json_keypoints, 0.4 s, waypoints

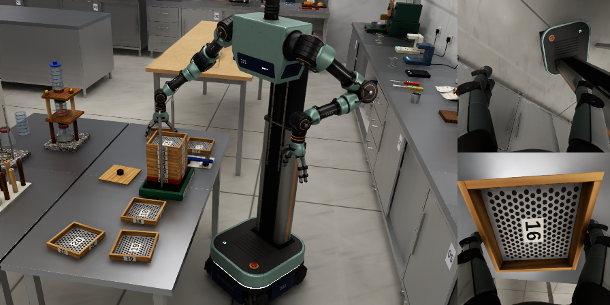R 213 -630 18, 0 0 -100, 78 -63 0, 126, tips 0 -88 137, 12 85 140, -12 85 140. L 123 280 163, 0 0 -100, -27 -96 0, 126, tips 0 75 145, 12 -74 147, -12 -74 147. Base. Camera 1456 1322 1085, -60 -66 -45, -75 65 4
{"right": {"points": [212.7, -629.0, 138.1, 156.0, -583.7, 17.8, 269.8, -675.3, 18.4], "thumb": [0.0, -88.1, 137.2], "index": [11.5, 85.3, 140.1], "middle": [-11.5, 85.1, 140.2]}, "left": {"points": [123.0, 280.1, 282.7, 103.1, 210.2, 162.5, 142.9, 350.7, 162.8], "thumb": [0.0, 75.1, 145.4], "index": [11.5, -74.1, 146.5], "middle": [-11.5, -74.1, 146.5]}, "base": [0.0, 0.0, 0.000]}

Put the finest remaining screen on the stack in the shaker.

{"right": {"points": [212.6, -629.1, 139.1, 155.8, -583.9, 18.8, 269.6, -675.5, 19.4], "thumb": [0.0, -53.6, 149.5], "index": [11.5, 56.2, 150.8], "middle": [-11.5, 56.5, 150.4]}, "left": {"points": [122.9, 280.0, 282.7, 103.0, 210.0, 162.5, 142.8, 350.6, 162.9]}, "base": [0.1, 0.2, 0.000]}
